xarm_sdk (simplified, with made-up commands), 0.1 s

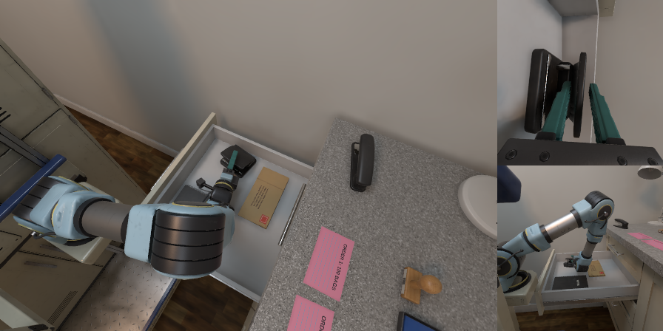R 585 -370 63, 94 24 -23, 25 -5 97, 27. Camera 194 -588 805, 45 18 -87, 44 -89 4
arm.set_servo_cartesian([584.5, -370.1, 63.4, 103.2, -6.3, 102.8])
arm.set_gripper_position(291)

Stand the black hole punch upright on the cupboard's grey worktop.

arm.set_servo_cartesian([586.8, -369.8, 62.7, 103.2, -6.2, 102.8])
